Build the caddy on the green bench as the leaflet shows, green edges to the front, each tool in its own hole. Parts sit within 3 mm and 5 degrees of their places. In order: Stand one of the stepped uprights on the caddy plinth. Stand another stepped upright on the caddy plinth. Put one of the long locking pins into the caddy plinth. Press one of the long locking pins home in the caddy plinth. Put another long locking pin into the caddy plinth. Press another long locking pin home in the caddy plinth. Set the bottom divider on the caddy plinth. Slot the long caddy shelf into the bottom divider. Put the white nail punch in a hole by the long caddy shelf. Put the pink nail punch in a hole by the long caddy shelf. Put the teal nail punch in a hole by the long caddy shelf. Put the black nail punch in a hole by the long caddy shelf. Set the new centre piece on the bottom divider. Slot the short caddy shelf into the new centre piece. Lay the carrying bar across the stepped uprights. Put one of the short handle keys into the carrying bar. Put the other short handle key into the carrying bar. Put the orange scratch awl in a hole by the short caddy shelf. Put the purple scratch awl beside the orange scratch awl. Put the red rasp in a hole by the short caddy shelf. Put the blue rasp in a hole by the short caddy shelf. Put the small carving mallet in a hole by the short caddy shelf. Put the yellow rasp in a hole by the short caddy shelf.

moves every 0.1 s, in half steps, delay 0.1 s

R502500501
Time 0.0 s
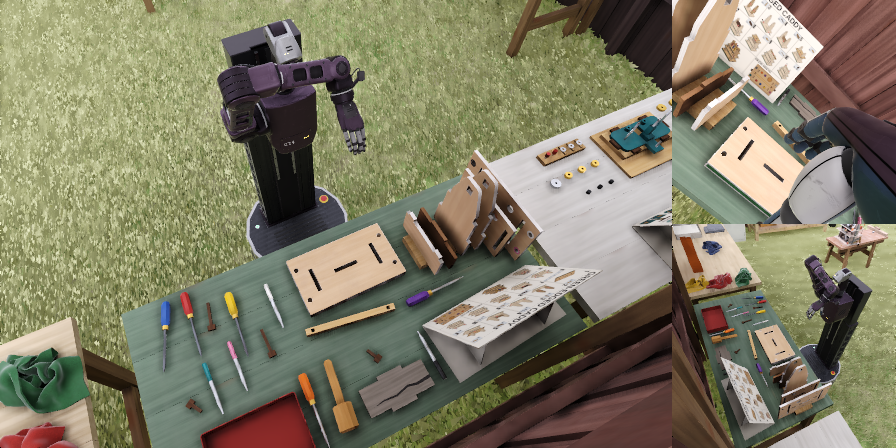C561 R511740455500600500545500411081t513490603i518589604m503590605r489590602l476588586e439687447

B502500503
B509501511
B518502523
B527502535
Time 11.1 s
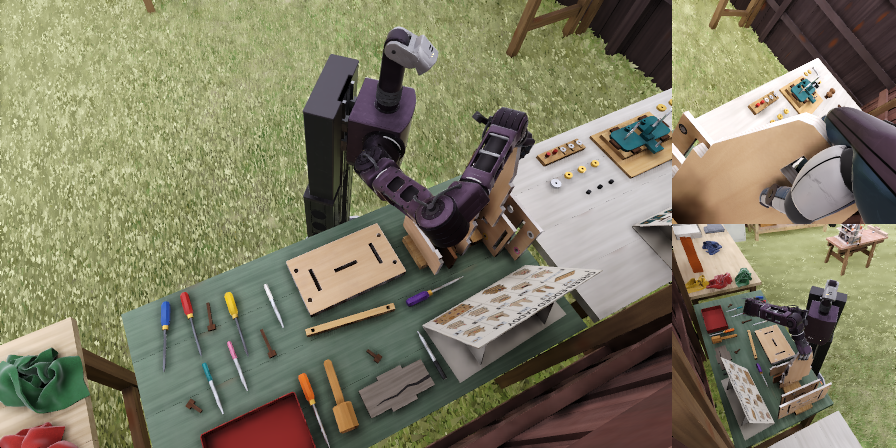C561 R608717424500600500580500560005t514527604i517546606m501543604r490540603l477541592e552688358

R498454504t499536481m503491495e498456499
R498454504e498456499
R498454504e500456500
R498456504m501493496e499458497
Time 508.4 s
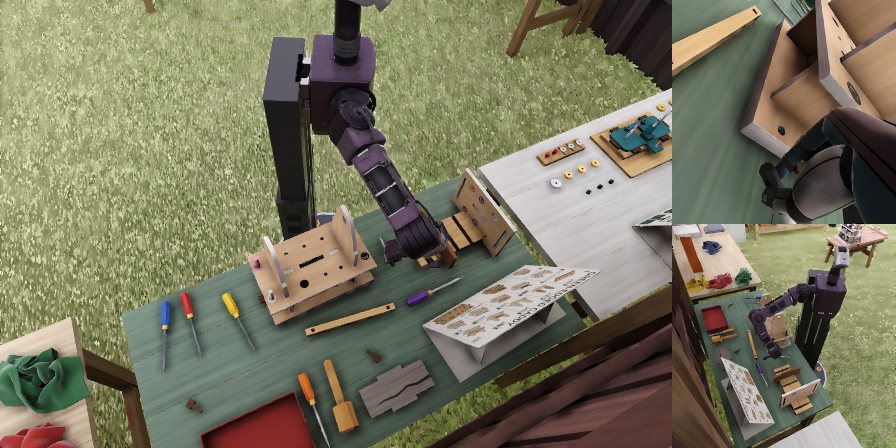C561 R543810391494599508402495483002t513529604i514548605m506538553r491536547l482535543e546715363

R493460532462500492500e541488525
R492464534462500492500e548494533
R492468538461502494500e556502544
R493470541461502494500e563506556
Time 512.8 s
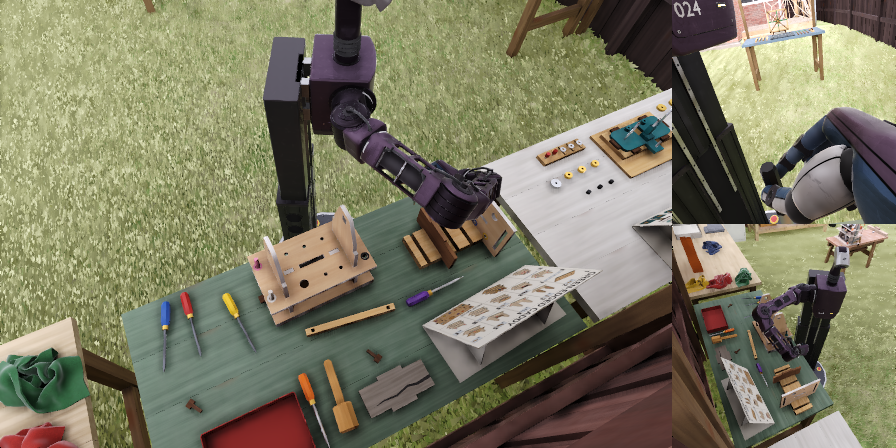C561 R564754432423564506505497600002t513529604i514549605m506538552r491536547l482535543e557694369

R537462512501534503500
R527470509501526503500e484498487
R515484505t502515495i502484493e487506489
R504494504500506500500e494506495
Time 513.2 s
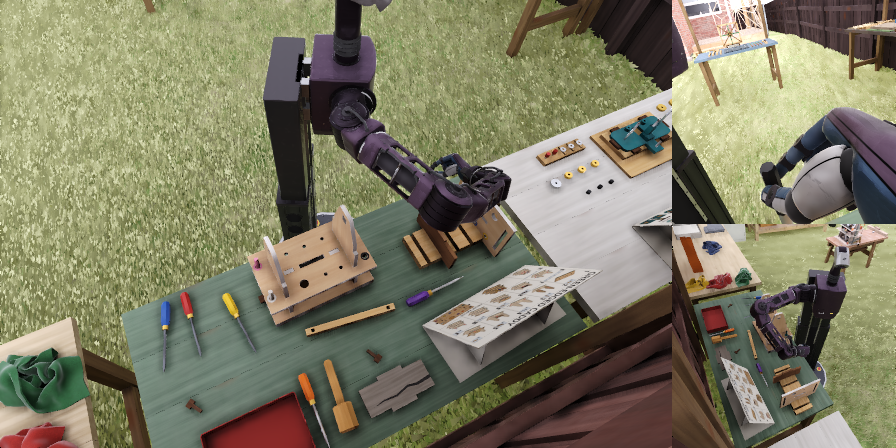C561 R570748433424563519523497597002t513529604i514549605m506538552r491536547l482535543e553693366

hold
hold
hold
hold
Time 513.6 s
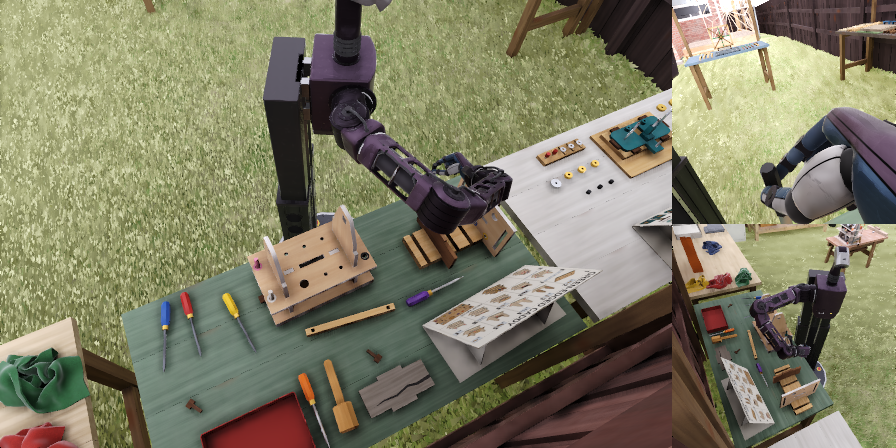C561 R570748434425563521524497597002t513528604i513548605m506538552r491536547l482535543e553693366

hold
hold
R496500503
hold
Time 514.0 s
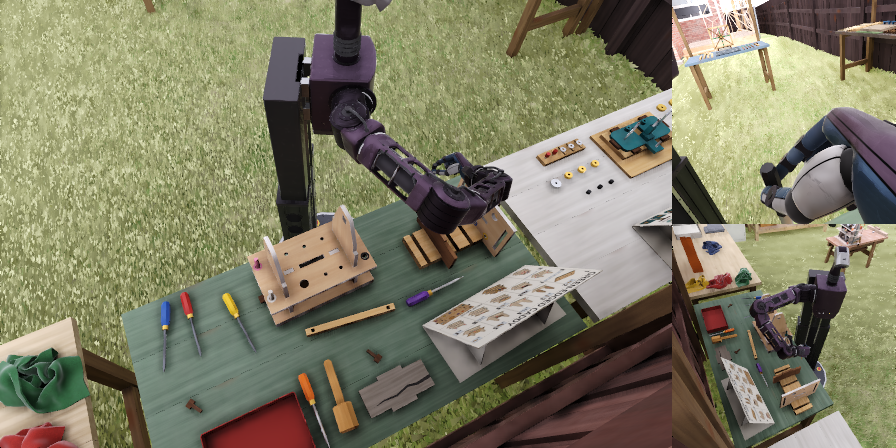C561 R570748434425563521524497597002t513528604i513548605m506538552r491536547l482535543e553693366

hold
hold
R499498502 B498498496
Rt501516494i503485494 B493492484
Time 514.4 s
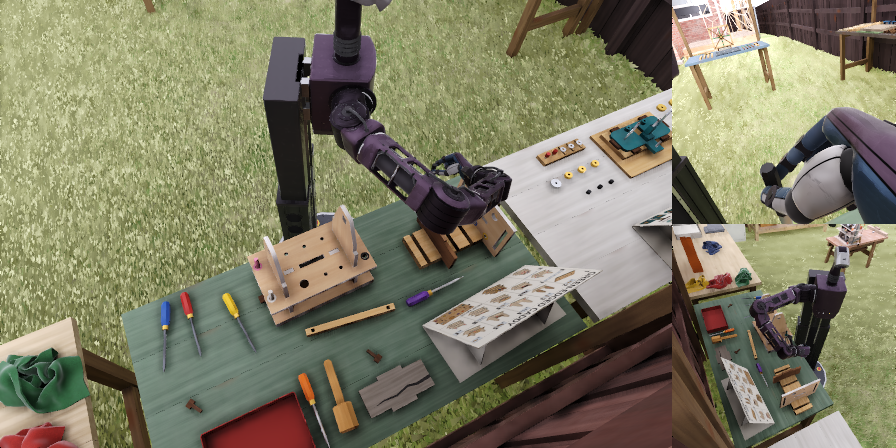C561 R570748433425563521524497597002t513528604i513548605m506538552r491536547l482535543e552693365

B485484467
B477477452
B471472440
R490498497500500500500 B469469434
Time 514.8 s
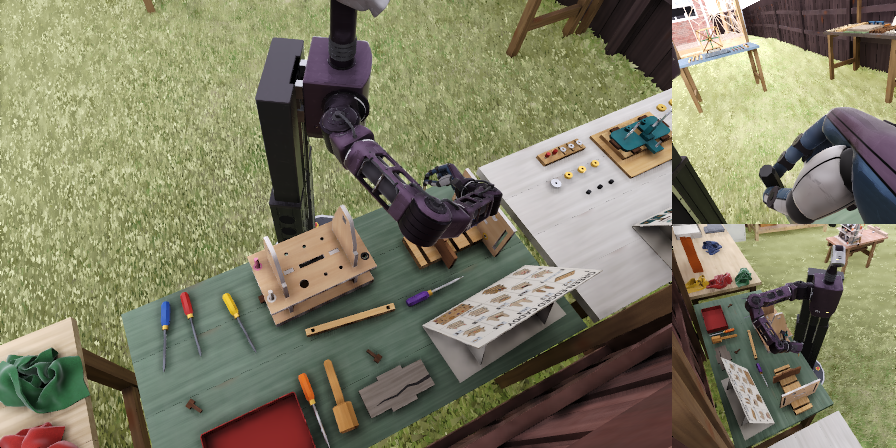C561 R558748418427562529534497594001t511529604i516548605m506538552r491536547l482535543e528693350

R496498503 B468468433
Rt504515495 B470470437
B475475447
B481481460
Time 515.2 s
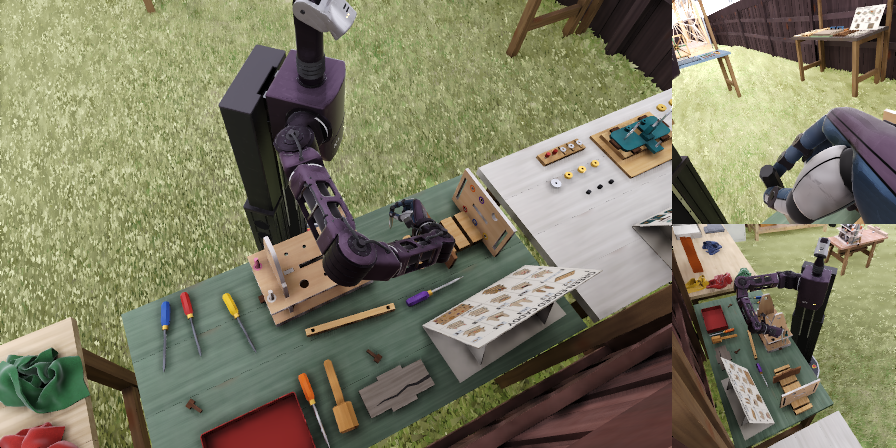C561 R531748394434562542552497585001t512529604i516548605m506538552r491536547l482535543e492693334

B489489475
hold
hold
Rt505515494
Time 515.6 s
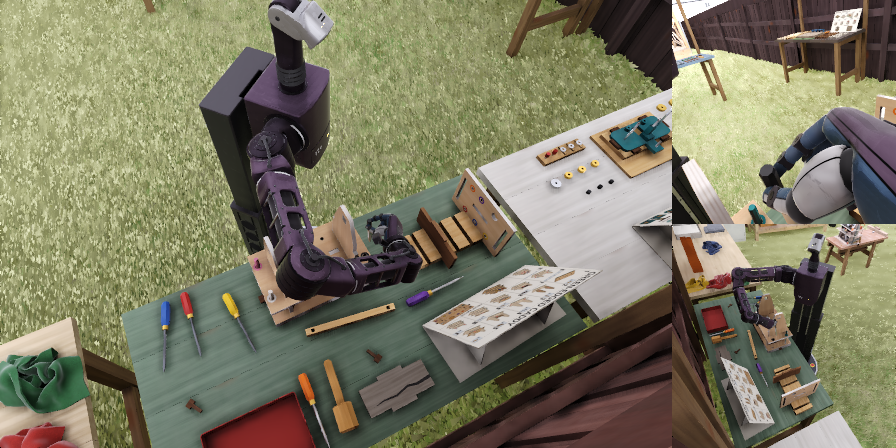C561 R522748388437563546557497582001t512529604i516548605m506538552r491536547l482535543e483693331

hold
hold
hold
hold
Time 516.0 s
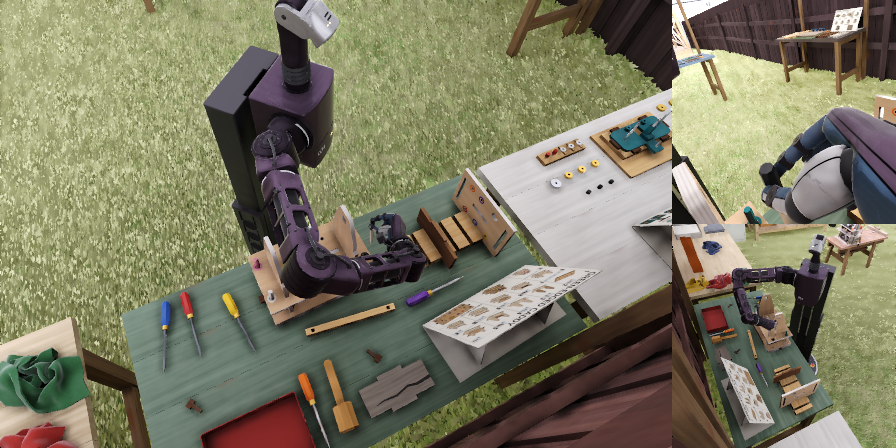C561 R523748388437562546557497582001t514529604i516549605m506538552r491536547l482535543e483693331

hold
hold
hold
hold
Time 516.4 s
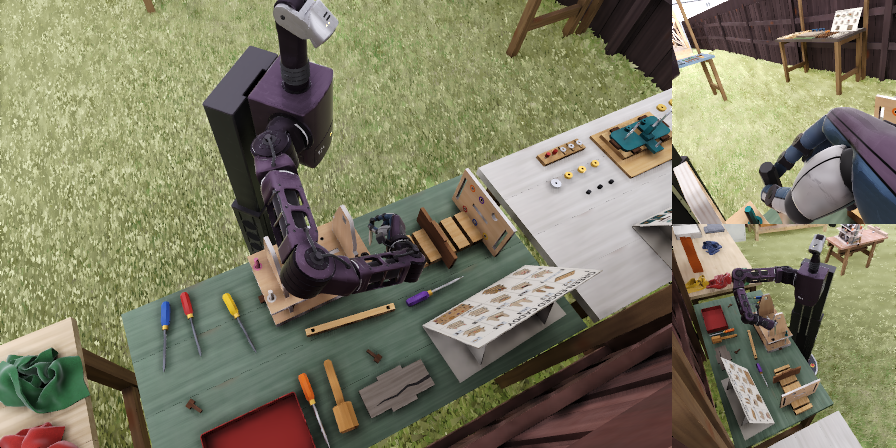C561 R523748388437562546557497582001t514529604i516549605m506538552r491536547l482535543e483693331

R496518500
R493538496500498500500
R493548496
R493544496
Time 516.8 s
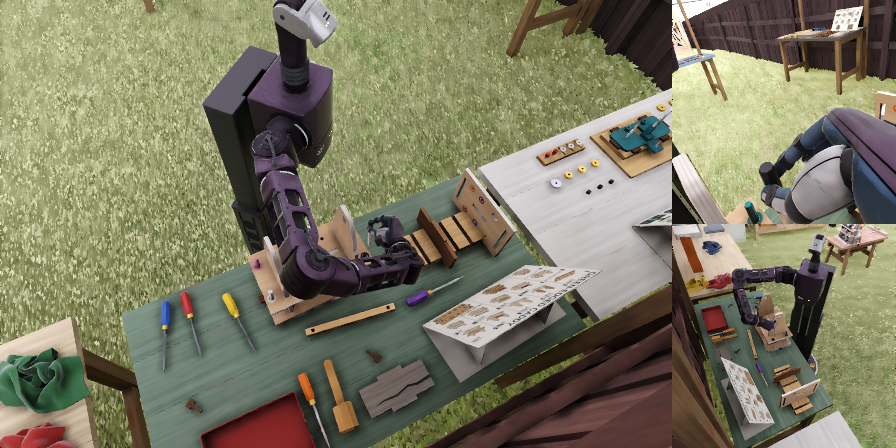C561 R522754387436562546556497583001t514529604i516549605m506538552r491536547l482535543e484696331

R496528498
R497510501
hold
hold
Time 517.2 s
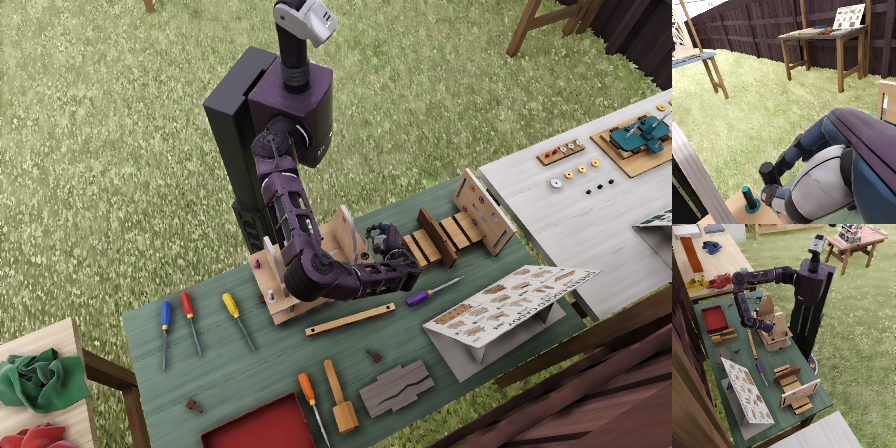C561 R521758387436562546556497583001t514529604i516549605m506538552r491536547l482535543e484698331

hold
R498500504
R496504504
R493506505
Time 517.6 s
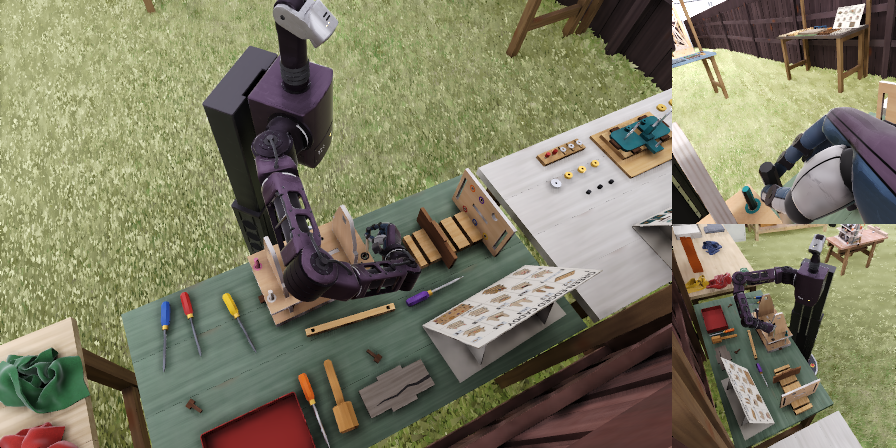C561 R521758387436562546556497583001t514529604i516549605m506538552r491536547l482535543e484698331

R491506504
R491506504
R494508504e489516499
R496508504e492520498
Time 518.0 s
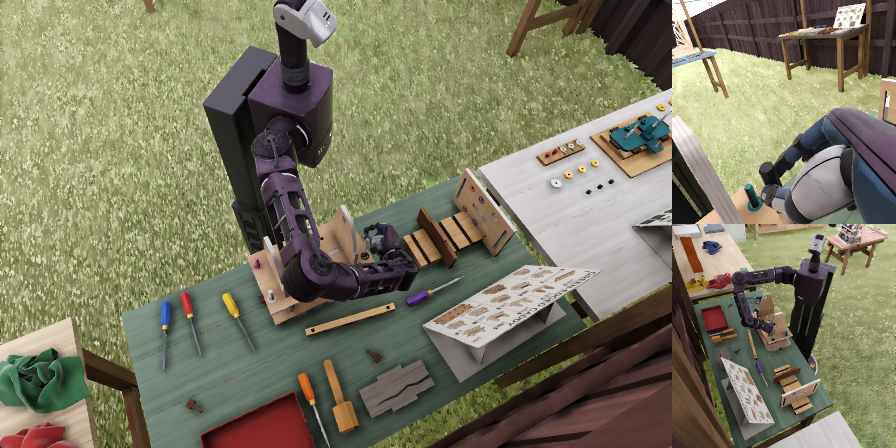C561 R520760387436562546556497583001t514529604i516549605m506538552r491536547l482535543e483699331

R496510503
R497510501
R499510502t504515495i501484493
R501510503
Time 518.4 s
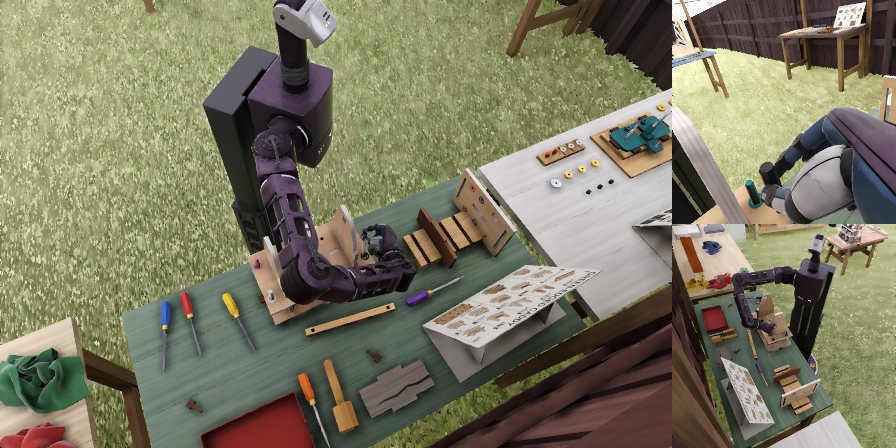C561 R519762387436562546556497583001t515529604i516549605m506538552r491536547l482535543e483701331

R499498502
hold
Rt501515495i499483492
hold
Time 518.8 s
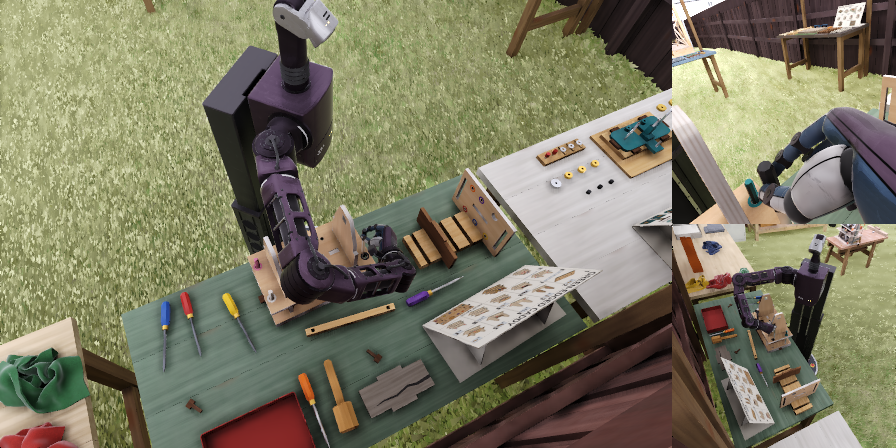C561 R519762387436562546556497583002t516529604i518548605m506538552r491536547l482535543e483701331

R500498504
hold
Rt504516494
R501492503
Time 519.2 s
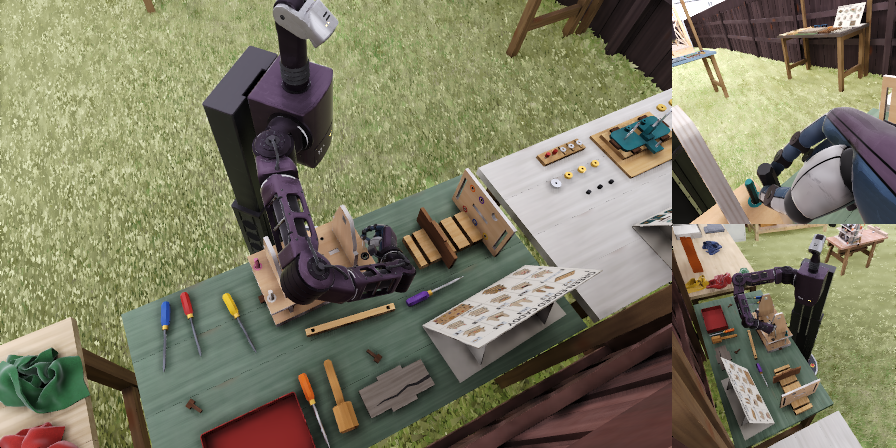C561 R519762387436562546556497583002t515528604i518547605m506538552r491536547l482535543e483701331

R499488502
R499484502
R498486504
R500490504500498500500
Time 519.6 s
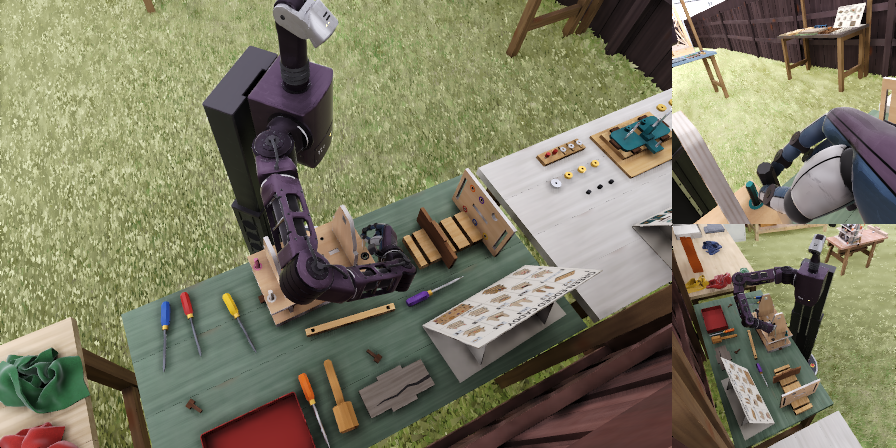C561 R519760387437562546556497583002t515528604i518548605m506538552r491536547l482535543e482700330

hold
hold
hold
R499500502
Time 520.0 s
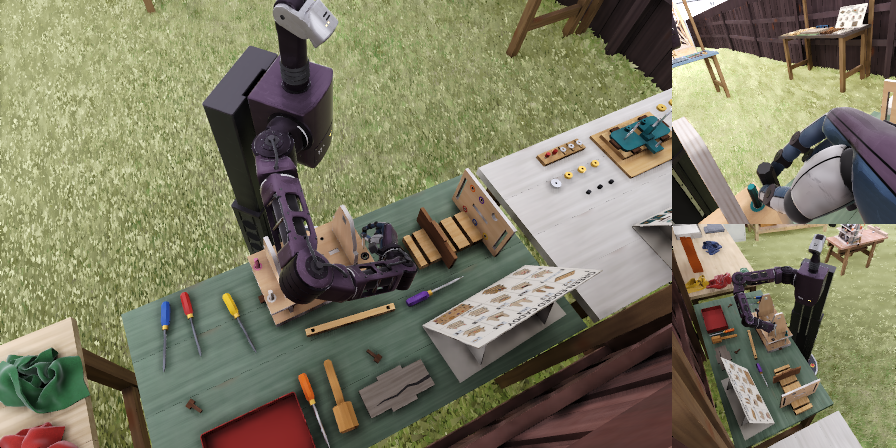C561 R519759387436562545556497583002t515528604i518548605m506538552r491536547l482535543e482700331

R496502503
R496504504
R494506504
R494508504t504516494i498484493
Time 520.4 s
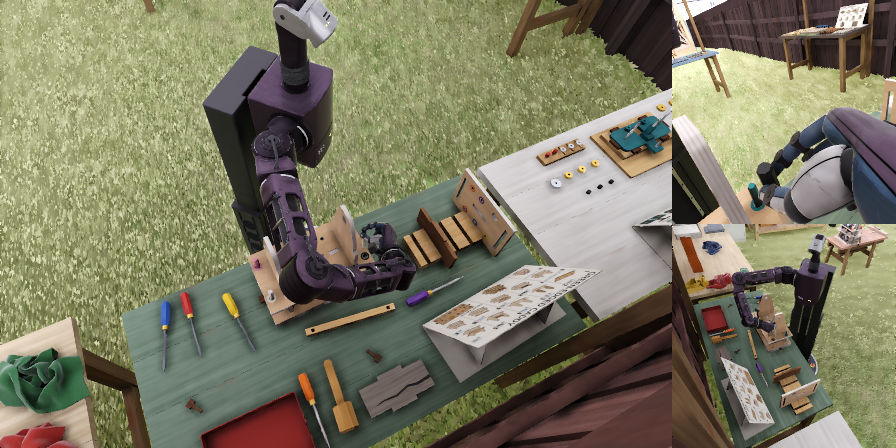C561 R519760387436562545556497583002t515528604i518548605m506538552r491536547l482535543e482700330

R496510504
R498510504
R499510502i500485493
R499510502
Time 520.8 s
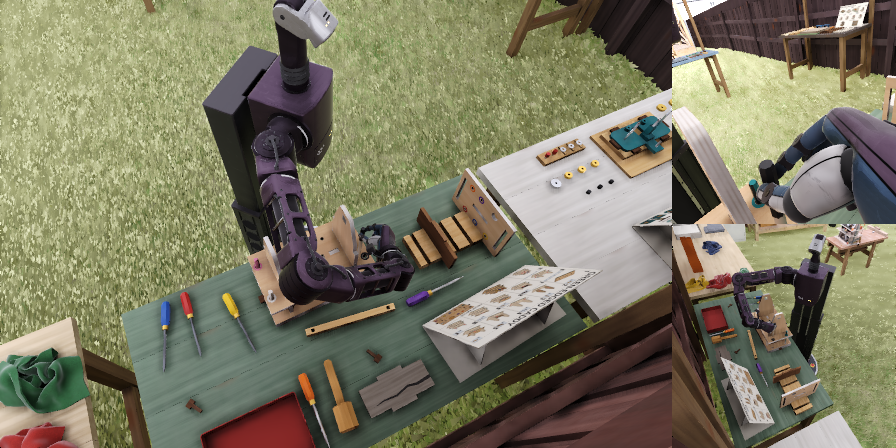C561 R518762387436562545556497583002t518528604i514548605m506538552r491536547l482535543e482702331

R499510502t501516494i502486494
R501510503
R499496502t498516495i502487495
hold
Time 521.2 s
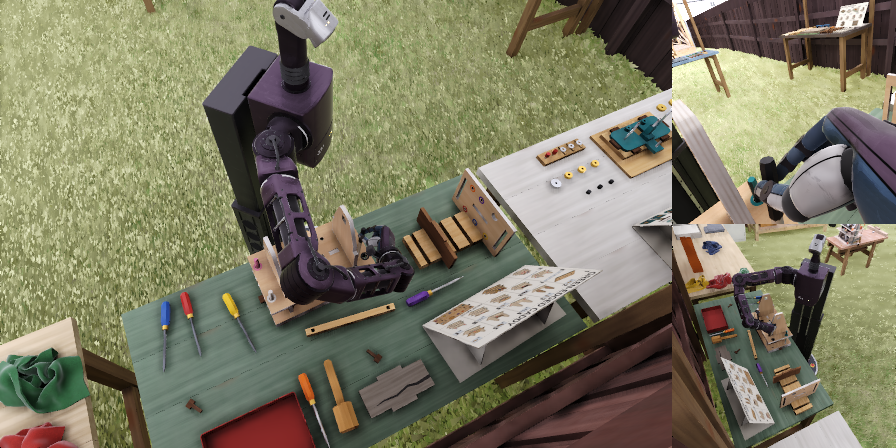C561 R518763388436562545555497583001t520529604i513548605m506538552r491536547l482535543e482702331

Rt496514495i503485494
hold
hold
hold
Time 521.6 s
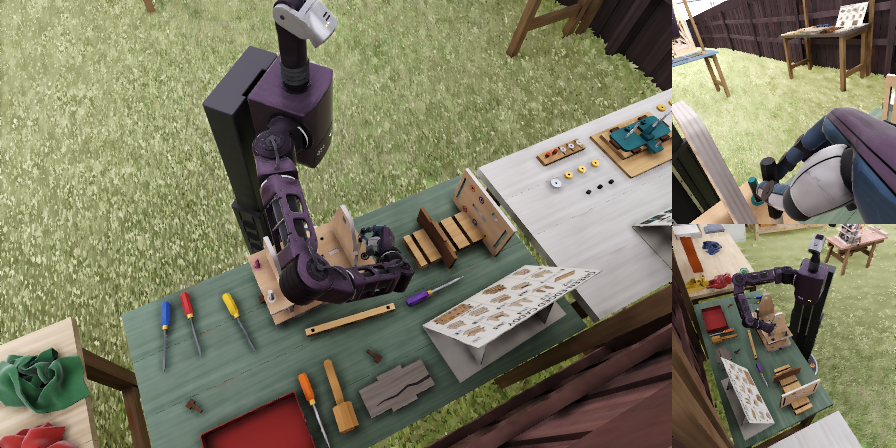C561 R518762387436562545556497583001t518529604i515549605m506538552r491536547l482535543e482702331

R501494503
R501490503t496514495i501484493
R498486504
R498486504
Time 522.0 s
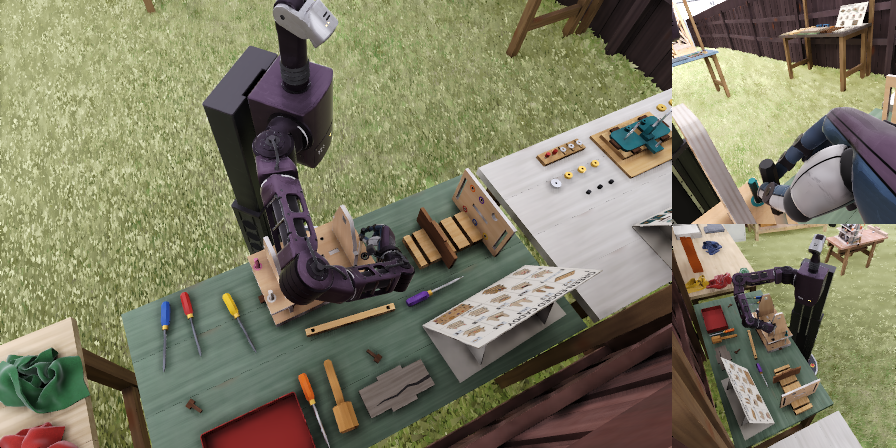C561 R518761387436562545556497583002t515529604i513549605m506538552r491536547l482535543e482701330

hold
R501494503
hold
hold
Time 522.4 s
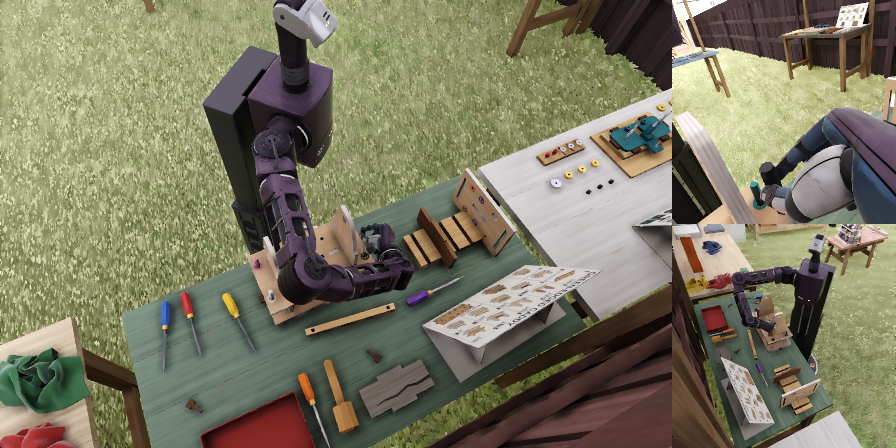C561 R518760388436562545556497583002t514529604i513549605m506538552r491536547l482535543e481700330

hold
R500500500
R504502497
R504502496
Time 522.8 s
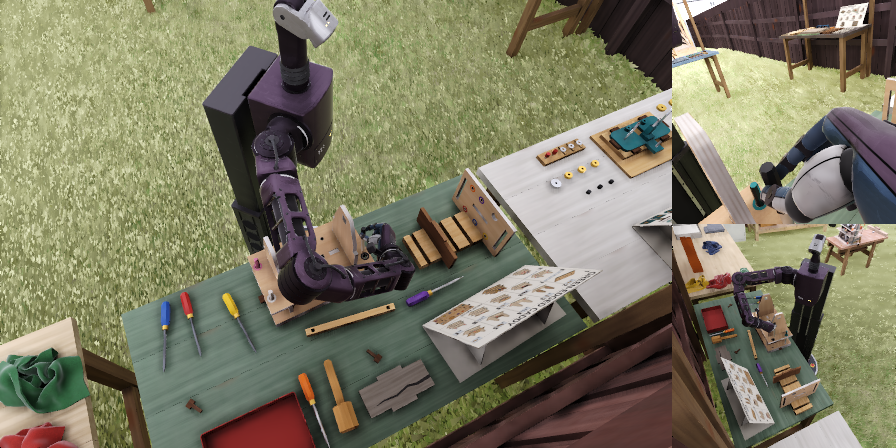C561 R518760387436562545556497583002t514529604i513549605m506538552r491536547l482535543e481701330

R504504496
R504506497
R503508499
R501508503
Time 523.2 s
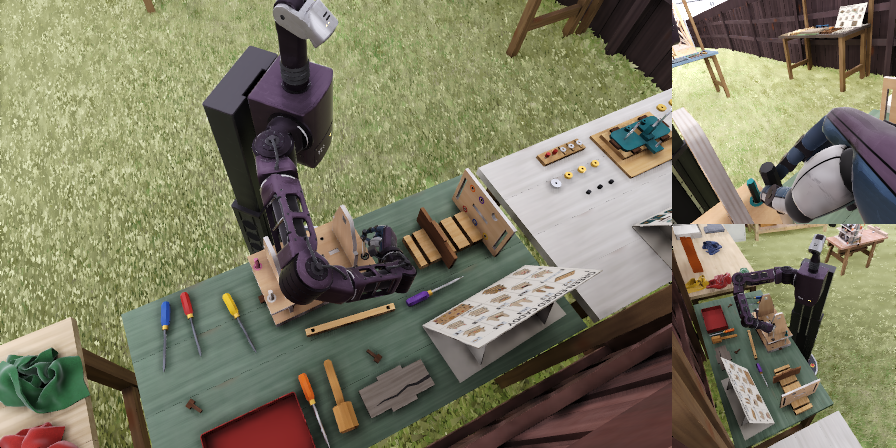C561 R519761386436562545556497583002t514529604i513549605m506538552r491536547l482535543e482701331

R499510502
R499510502
R499510502
R499510502
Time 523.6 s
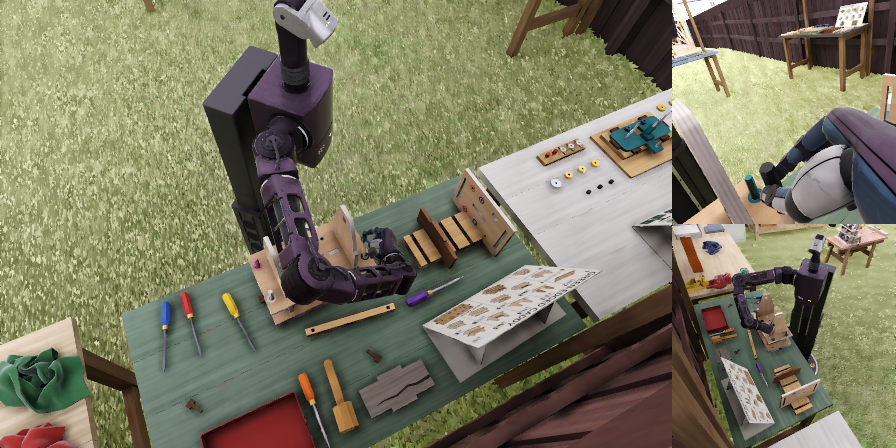C561 R519763386436562545556497583002t514529604i513549605m506538552r491536547l482535543e483702331

R500510504
R500510504t499515494
R501510503
R499508502
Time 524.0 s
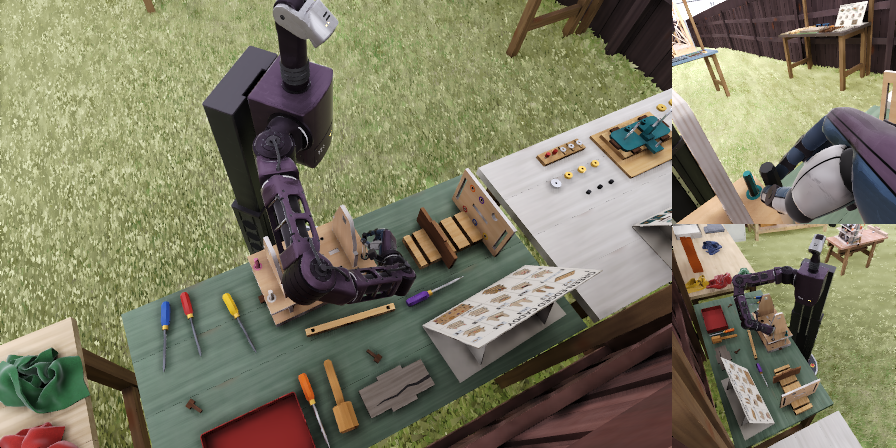C561 R519765386436562545556497583002t513529604i513549605m506538552r491536547l482535543e484704331

hold
hold
hold
R504518504499502502500
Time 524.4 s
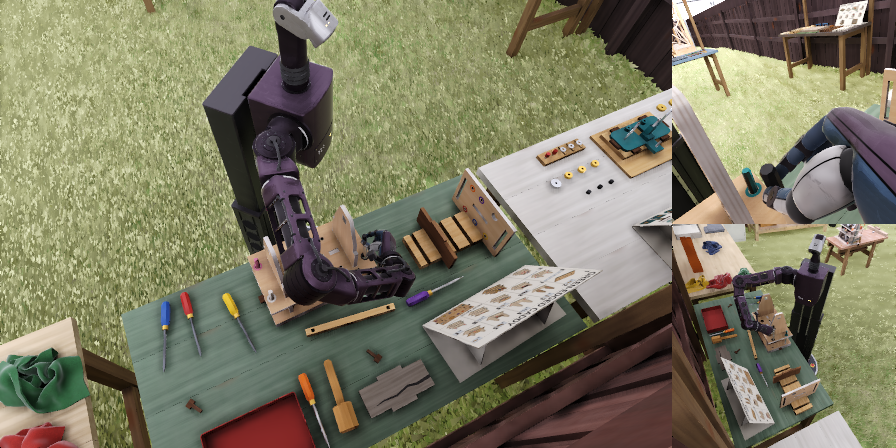C561 R519766386436562545556497583002t512529604i513549605m506538552r491536547l482535543e484704331

R509538504497502505500
R509552504
R505556503498500504500
R501556503
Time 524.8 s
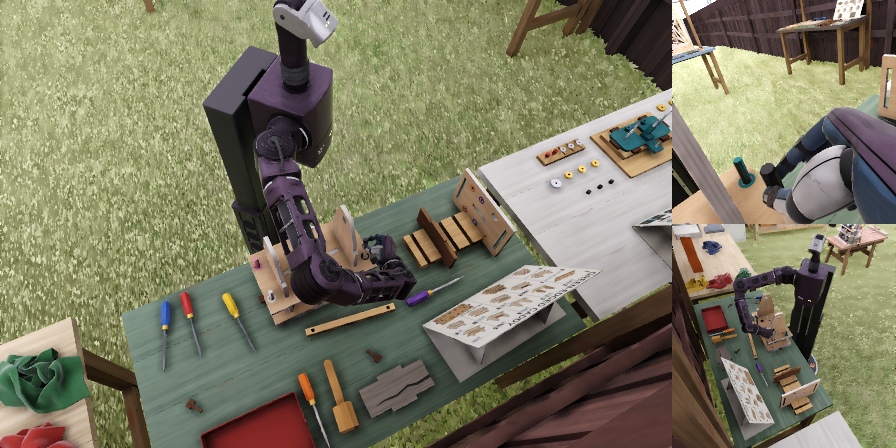C561 R521777386434560545556500583002t512529604i513549605m506538552r491536547l482535543e488709333

R501552503
R499546502
R498540504
R498524504
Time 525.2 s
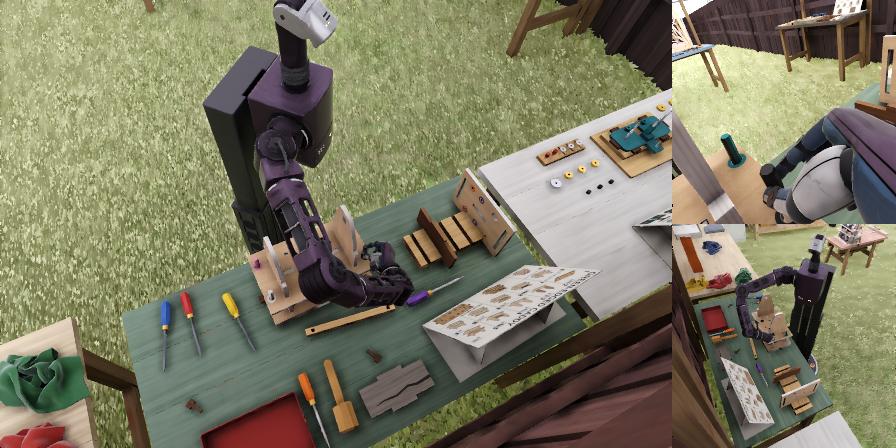C561 R521785386434560545556500583002t512529604i513549605m506538552r491536547l482535543e491716336

hold
hold
hold
R499500502t502515495
R499504502
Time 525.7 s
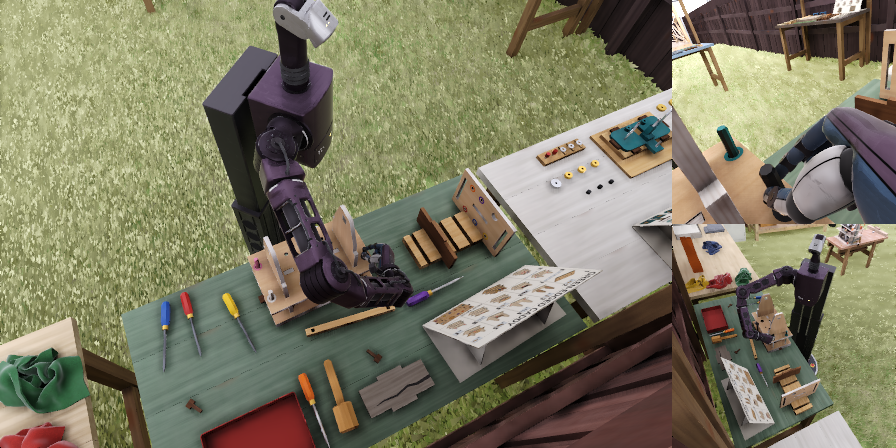C561 R521787386434561545556500583002t512529604i513549605m506538552r491536547l482535543e491716336

R501508503
R501510503
R499498502
hold
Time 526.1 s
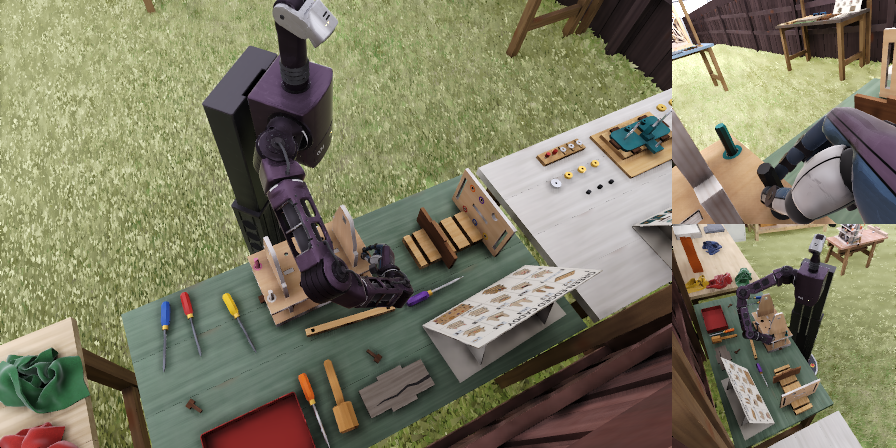C561 R521787386434561545556500583002t513528604i514548605m506538552r491536547l482535543e492717336

hold
hold
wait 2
R500494504
R500492504
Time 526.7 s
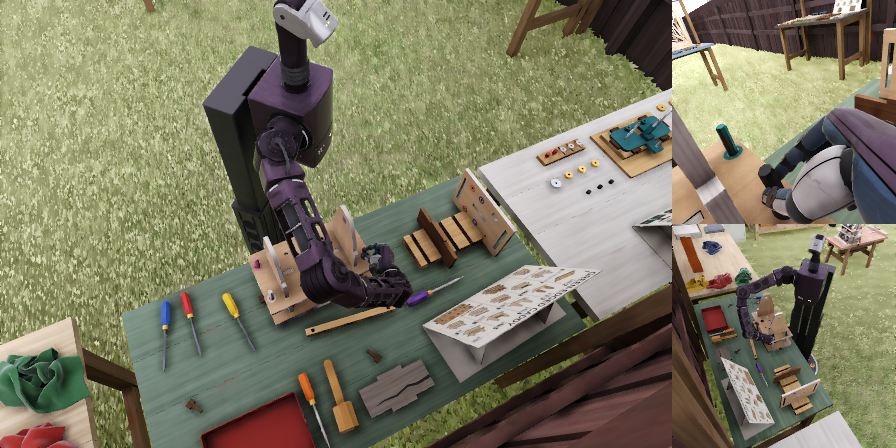C561 R521787386434561545556500583002t512528604i514548605m506538552r491536547l482535543e491717336

hold
R499496502
hold
hold
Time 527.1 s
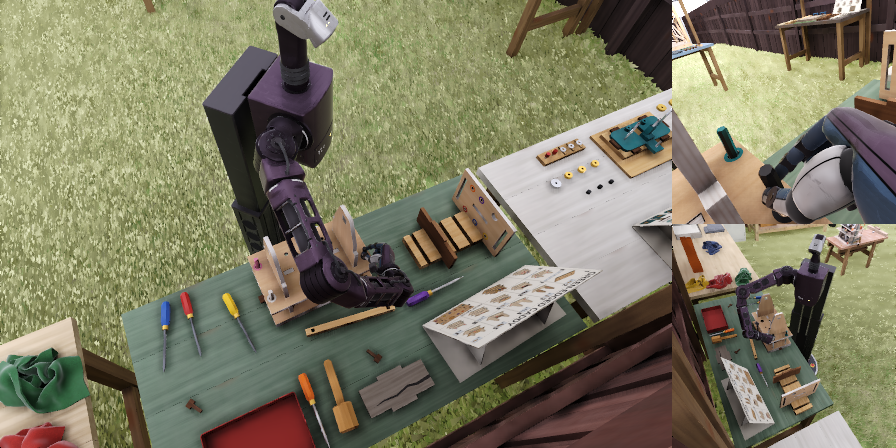C561 R521786386434561545556500583002t512528604i514548605m506538552r491536547l482535543e491716336

hold
R498500504501500503500
R496504503
R495506502
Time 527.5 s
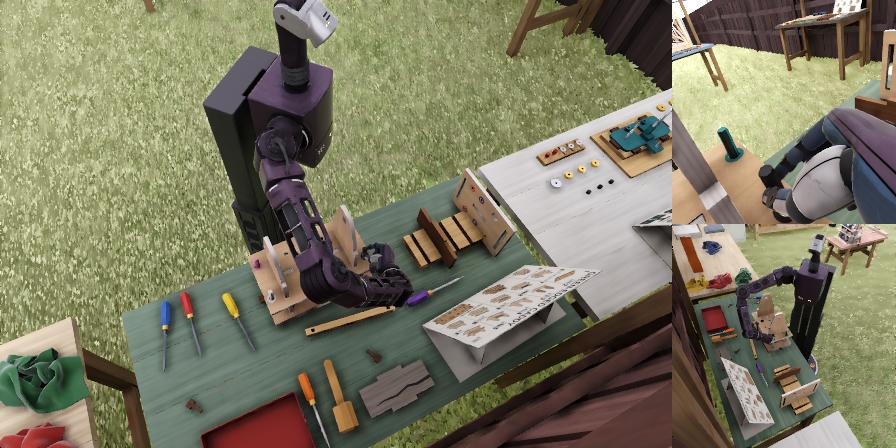C561 R520786386434560545556500583002t512528604i514548605m506538552r491536547l482535543e492717336

R497508501
R499508502
R501510503
R499498502
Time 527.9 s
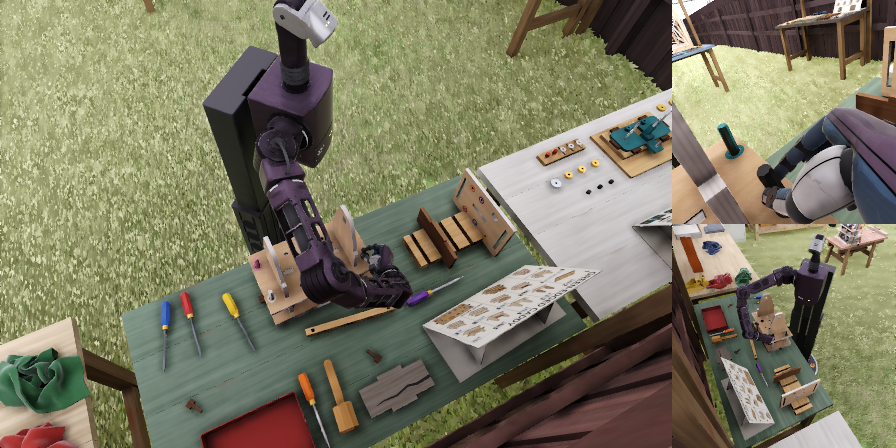C561 R520788386434560545556500583002t513528604i514548605m506538552r491536547l482535543e492718336

hold
hold
hold
hold
Rt502517494i502486494
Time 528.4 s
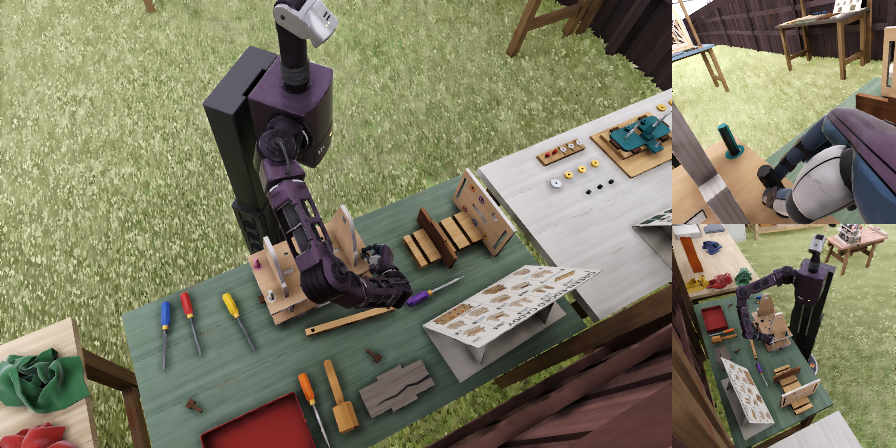C561 R520787386434560545556500583002t512528604i514548605m506538552r491536547l482535543e491717336

R498498504
R498494504
R501492503
hold
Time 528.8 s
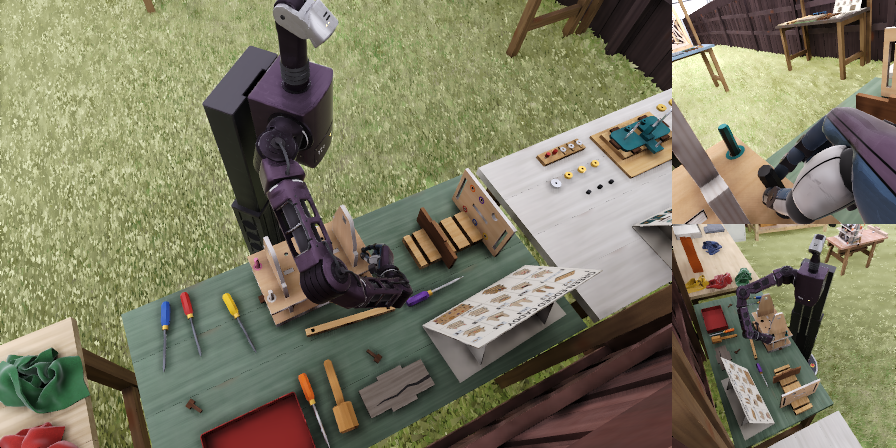C561 R520787386434560545556500583002t512528604i513548605m506538552r491536547l482535543e491717336

hold
hold
hold
R503500504
R504502506
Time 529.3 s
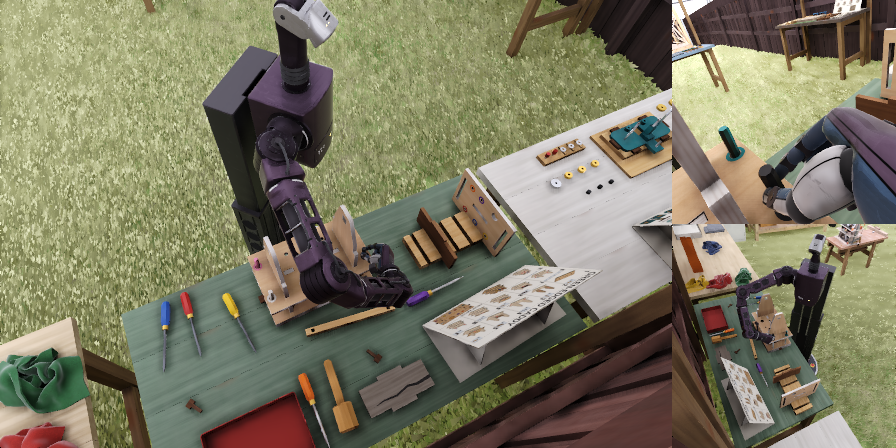C561 R520786386434560545556500583002t512528604i513548605m506538552r491536547l482535543e491717336

R502506505
R501508503
R501510503
R498498504
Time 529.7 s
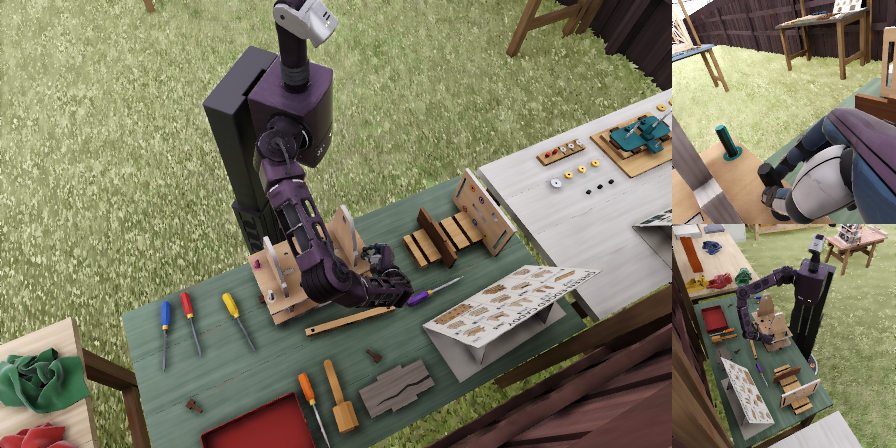C561 R521787386434560545556500583002t514528604i513548605m506538552r491536547l482535543e492718337

hold
R499498502
hold
hold
